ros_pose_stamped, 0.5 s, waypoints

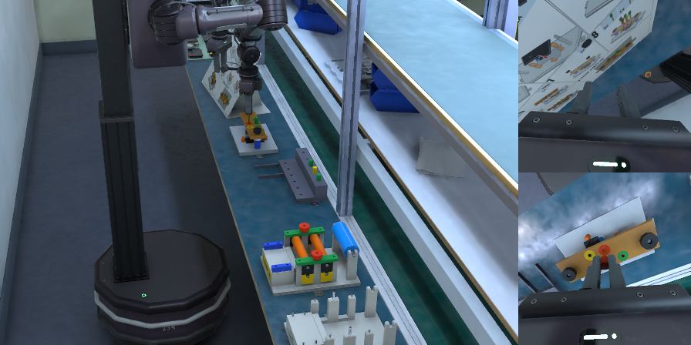R 347 -2 130, 0 0 -100, 35 94 0, 11. L 300 345 158, 0 0 -100, -64 -76 0, 37. Base. Camera -104 -2467 1238, 17 86 -48, 98 -19 0
right_pose: {position: {x: 0.3474, y: -0.0021, z: 0.1304}, orientation: {x: 0.176, y: 0.984, z: 0.002, w: 0.001}}
right_gripper: {position: 0.0115}
left_pose: {position: {x: 0.3001, y: 0.3451, z: 0.1578}, orientation: {x: 0.939, y: -0.343, z: -0.002, w: 0.001}}
left_gripper: {position: 0.0375}
base: {forward: 0.0000, left: 0.0000, turn_left: 0.000}

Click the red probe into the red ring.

right_pose: {position: {x: 0.3469, y: -0.0020, z: 0.0810}, orientation: {x: 0.176, y: 0.984, z: 0.000, w: -0.001}}
right_gripper: {position: 0.0000}
left_pose: {position: {x: 0.2999, y: 0.3450, z: 0.1579}, orientation: {x: 0.939, y: -0.343, z: -0.002, w: 0.001}}
base: {forward: 0.0000, left: -0.0002, turn_left: 0.000}
